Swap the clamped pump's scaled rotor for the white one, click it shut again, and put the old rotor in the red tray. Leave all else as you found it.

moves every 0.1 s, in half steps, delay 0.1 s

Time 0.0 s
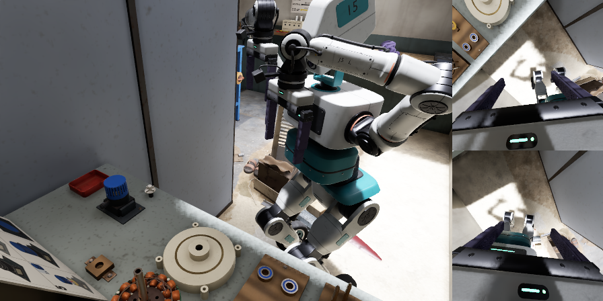C531 R529589497500600500460500592128e526540569 L538600418500600500460500592128e607548393

hold
B500500504
B500500514
B500500527
B500500540
R500500498 L502500498 B500500552
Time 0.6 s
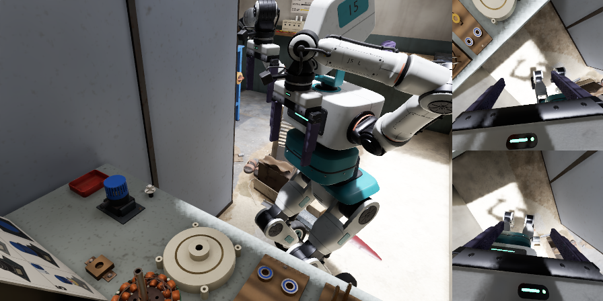C531 R529589492500600500455500589128e524540566 L544600414500600500455500589128e612548393

B500500561
B500500568
B500500573
B500500575
B500500574
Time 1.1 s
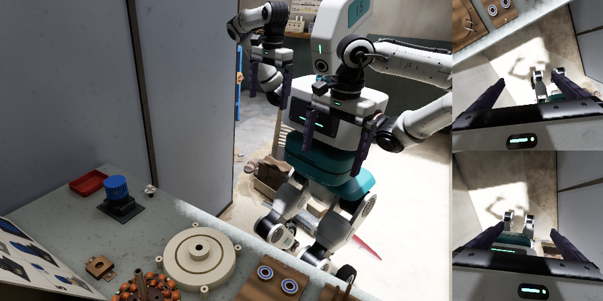C531 R535589474500600500434500575128e512540546 L568600402500600500434500575128e639548398

B500500570
B500500564
B500500555
B500500545
B500500533
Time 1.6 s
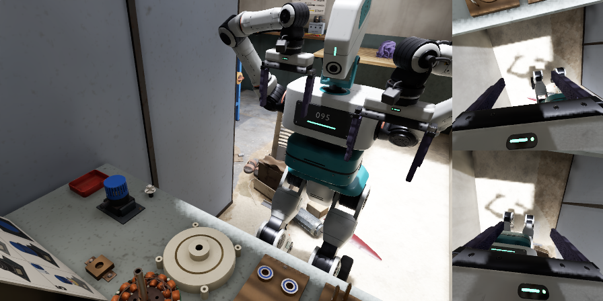C531 R545589458500600500418500558128e505540521 L595600397500600500418500557128e665548410

B500500520
L498500500 B501500507
R500500502 B508500500
B520500499
B533500500
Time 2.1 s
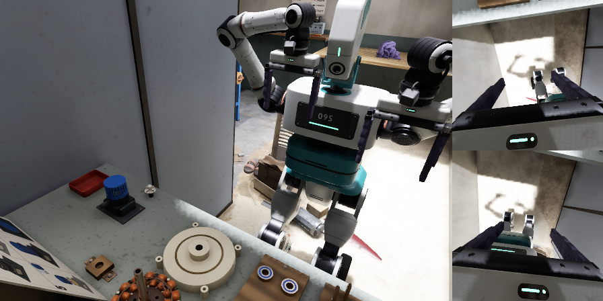C531 R546589454500600500415500553128e504540514 L599600395500600500415500553128e670548413

R497502495 B544500500
B552500500
L498500500 B558500500
B563500501
B565500501
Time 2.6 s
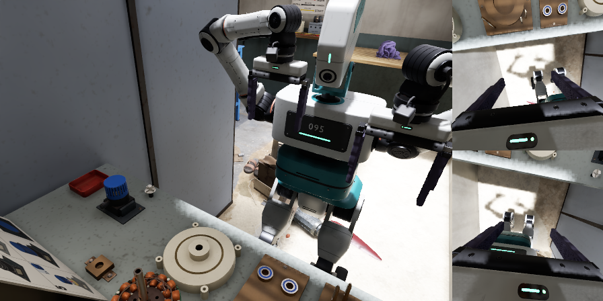C531 R532589431500600500415500553128e491540493 L584600372500600500415500553128e657548393

B563500500
B559500500
B553500500
B545500500
B535500500
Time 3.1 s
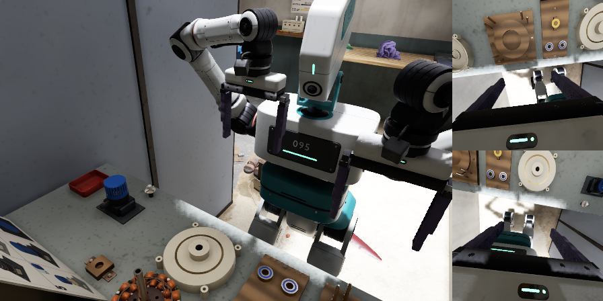C531 R514589404500600500415500553128e473540465 L567600344500600500415500553128e639548365

B524500500
B511500500
hold
hold
hold
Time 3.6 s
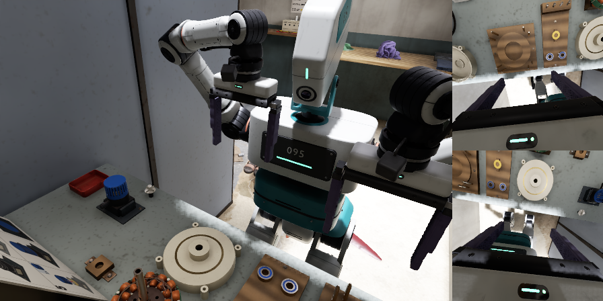C531 R510589397500600500415500553128e467540455 L562600337500600500415500553128e633548355

hold
hold
hold
R492500500500506500460
R483500503500512500460
R466500505500514500460
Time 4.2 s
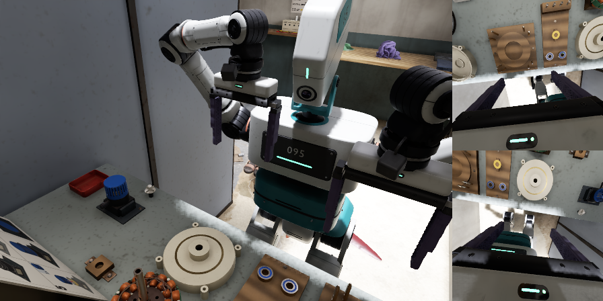C531 R509589397500600500416500555128e467540456 L563600337500600500415500553128e634548355

R452500506500514500500
R435500509500514500460e472516527
R424500511500516500477e471518531
R420500512500516500500e469520530
R418500512500514502500e472522527
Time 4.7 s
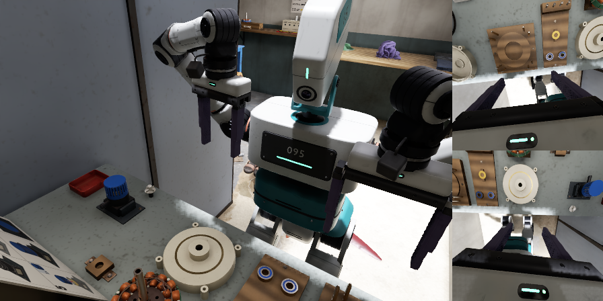C531 R495589399501600500425500566082e460544462 L562600337500600500415500553128e634548355

R418500510500514502500e474522525
R418500512502514500500e477522522
R418500512502514500500e477522520
R418500510500514502500e480520518
R420500510500514502500e482520517
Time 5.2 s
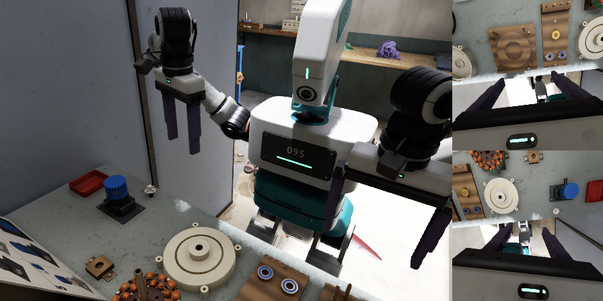C531 R473589403501600500434500575082e453551469 L562600337500600500415500553128e634548355

R420502512500514502500e483520515
R418510512500514502500e483520515
R418520510500514502500
R418538510500514502500
R418554512502516502500
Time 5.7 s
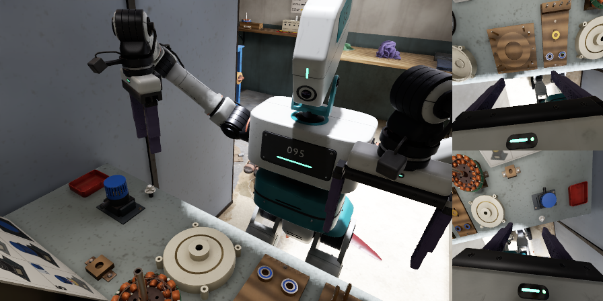C531 R451591406500600500445501583082e448557474 L562600337500600500415500553128e634548355

R420566512502514500500
R422572510500514500500e479538520
R431564508500514502500
R443550507500514502500
R462534504
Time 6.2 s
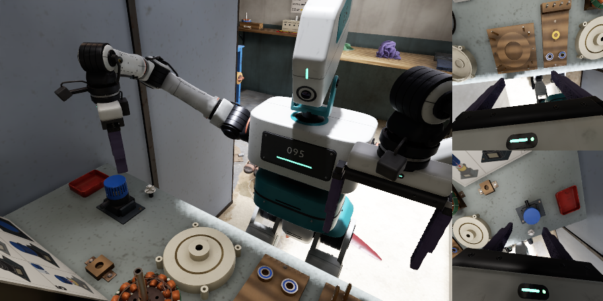C531 R430608409501600500457500590082e442567478 L562600337500600500415500553128e634549355

R477522503
R489510502
hold
hold
hold
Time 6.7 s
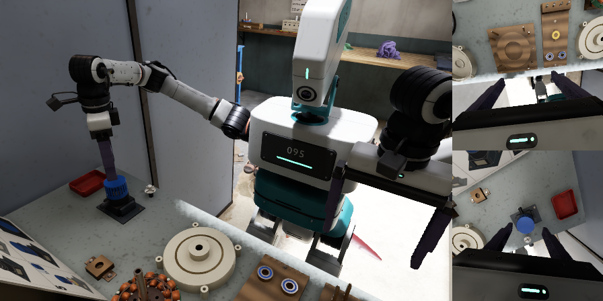C531 R424614410500600500460500592082e440570479 L562600337500600500415500553128e634548355

hold
R503514496
R508532493
R506554493500502500500
R503566496
R502556500e495514513
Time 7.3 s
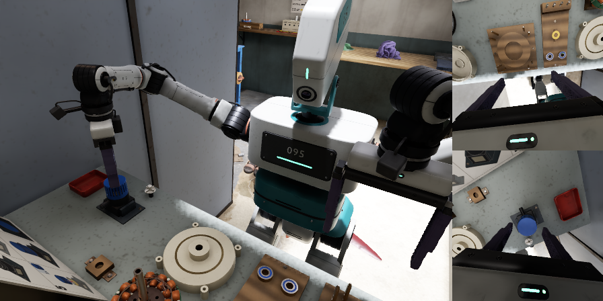C531 R425620409500600500460500592082e439573480 L562600337500600500415500553128e634548355

R500534500498500500460e498508510
R500516500498500500460
R500508500500500500460
hold
R500500500500500500460
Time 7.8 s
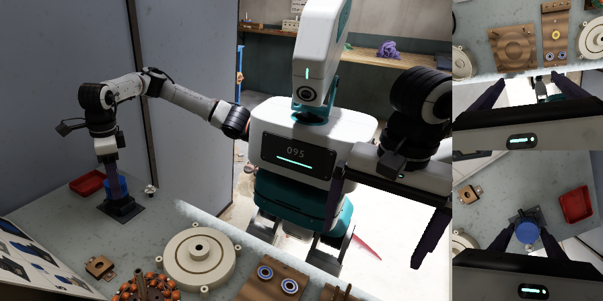C531 R425629409500600500461500592061e438575482 L562600337500600500415500553128e634548355

R500500500500500500490
R500500500500500500490
R500500500500500500490
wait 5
R500496500
R500490500
R500482500
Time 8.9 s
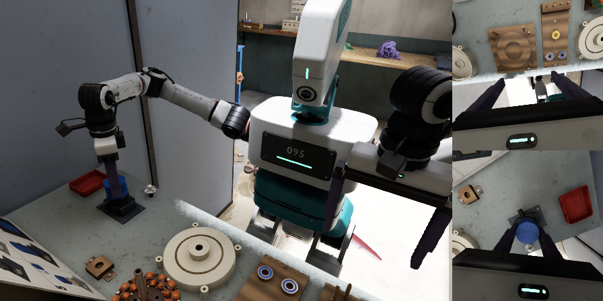C531 R425629409500600500461500592056e438575482 L562600337500600500415500553128e634548355

R500476500
R500466500
R500458498
R498454489
R496460479
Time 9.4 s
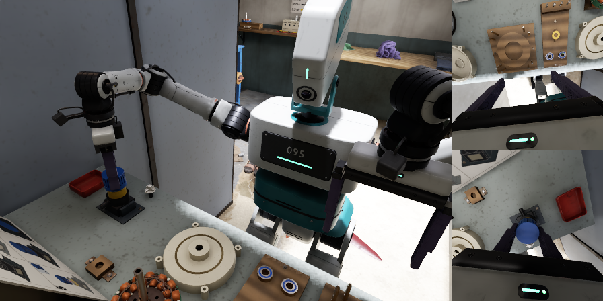C531 R425621409500600499461501592056e439573480 L562600337500600500415500553128e634548355

R492478461
R487498444
R482524429e506486432
R478544420e505496427
R479564422e502510431
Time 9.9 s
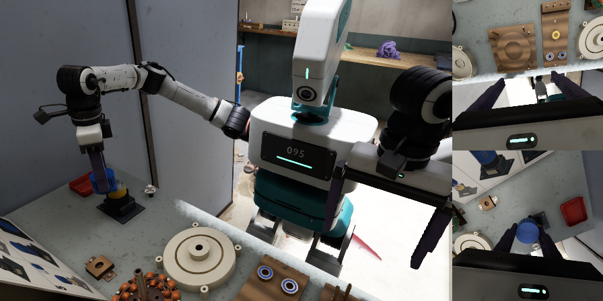C531 R422618397501600500461500592056e441568467 L562600337500600500415500553128e634548355

R484576431
R488576450
R490566469
R495554487
R499542496
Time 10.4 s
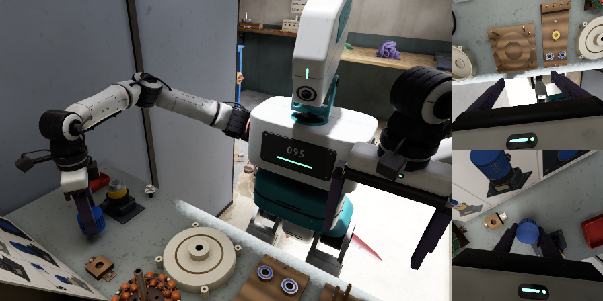C531 R418636381500600500461500592056e440573453 L562600337500600500415500553128e634548355

R500528500
R500516500500500500517
R500510500
hold
hold
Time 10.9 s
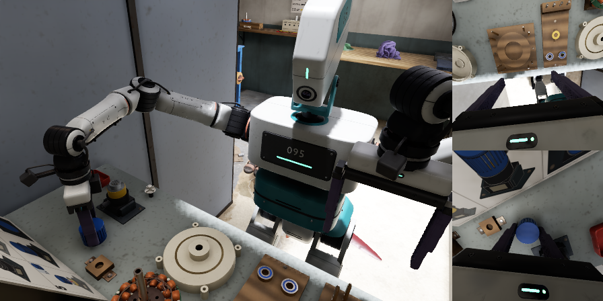C531 R417643380500600500461500592071e439576453 L562600337500600500415500553128e634548355

hold
R500500500
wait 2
R500488500
R500470500500500500495
R502444502
R502426509e514468501
